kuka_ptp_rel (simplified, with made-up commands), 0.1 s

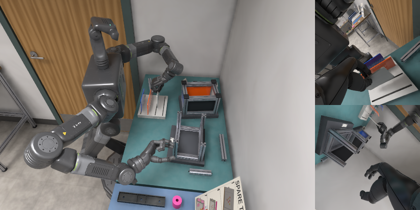R joints 52 126 -93 130 -137 -48 119, 299 -400 1130, 100 -4 0, 4 100 -1, 43, tips 15 17 124, 24 75 125, 6 76 125, -10 40 66, -22 39 59. L joints 85 36 -88 113 122 -102 -105, 266 136 1020, -3 0 -100, 99 -10 -3, 0, tips 15 -39 124, 24 -53 125, 7 -54 125, -10 -40 58, -21 -40 53. Torso joints 357. Base. Camera 235 -888 1904, 2 71 -70, 100 -5 -3

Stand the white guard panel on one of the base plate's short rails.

R: GRIP(43.5)
L: PTP_REL {A1 1.97, A2 -1.57, A3 0.74, A4 -3.22, A5 2.37, A6 1.48, A7 3.97}
